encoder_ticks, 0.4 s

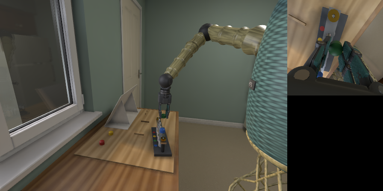R joints 117 54 30 124 -98 -51 -50, 565 -313 173, 0 -1 -100, -91 -41 0, 30. Torso joints 823. Base. Camera 332 539 563, 39 -88 -28, -91 -41 1
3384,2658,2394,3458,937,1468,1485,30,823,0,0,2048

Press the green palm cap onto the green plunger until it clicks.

3336,2563,2448,3486,913,1477,1622,0,823,0,0,2048
